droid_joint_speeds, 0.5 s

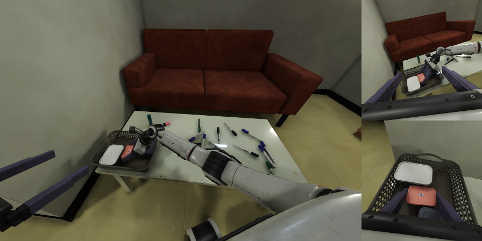R joints 46 -5 -40 45 -124 50 -47, 619 110 411, 30 65 -70, 91 -42 0, 85. L joints -3 17 28 140 -111 85 -28, 433 220 668, 71 -59 -39, -65 -76 -3, 128. Torso joints 12. Head -20 41. Camera 149 -29 989, 71 -26 -66, -35 -94 0

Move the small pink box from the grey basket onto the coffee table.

[0.15, 0.01, -0.02, -0.02, 0.08, 0.25, -0.07, 0.36, 0.00, 0.00, 0.00, 0.00, 0.00, 0.00, 0.00, 0.00, 0.000, 0.00, 0.00]
